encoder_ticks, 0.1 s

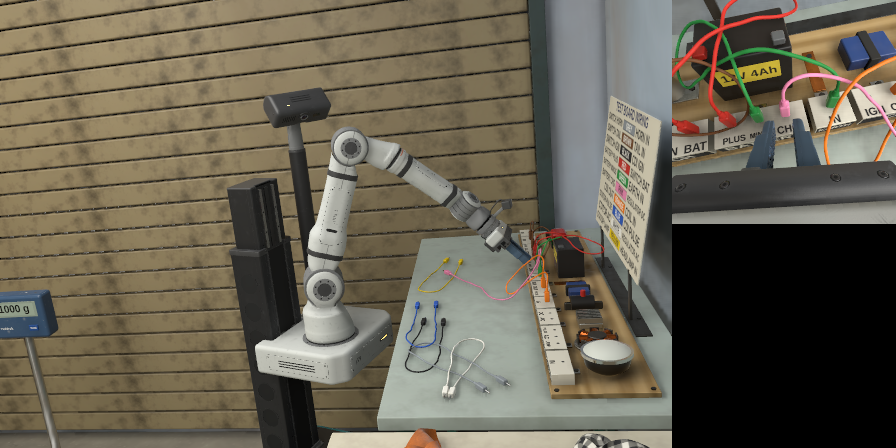R joints -35 12 119 -67 16 82, 562 279 889, 68 17 -71, 23 -97 -1, 19. Torso joints 307. Base. Camera 1146 -1566 1534, -53 81 -25, 85 51 -12
1652,2185,3399,1288,2230,2981,19,307,0,0,2048

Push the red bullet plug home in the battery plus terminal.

1619,2170,3401,1329,2256,2954,19,307,0,0,2048
